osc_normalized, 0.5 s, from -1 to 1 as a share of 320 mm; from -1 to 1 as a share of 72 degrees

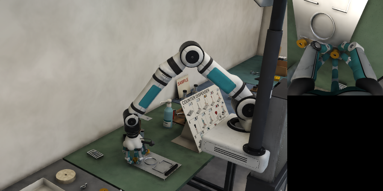R 489 266 31, 0 -17 -99, 63 77 -13, 36, tips 0 -26 146, 25 -8 147, 15 21 147, -16 21 147, -25 -8 147. Base. Camera -383 1390 943, 55 -75 -37, -80 -60 3

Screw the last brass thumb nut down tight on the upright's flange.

[0.002, -0.001, -0.002, 0.002, 0.026, 0.151, 0.90, 0.000, 0.023, 0.003, -0.022, 0.007, 0.001, -0.018, -0.019, 0.001, 0.012, -0.016, 0.001, 0.011, 0.002, 0.001, 0.000, 0.000, 0.000]
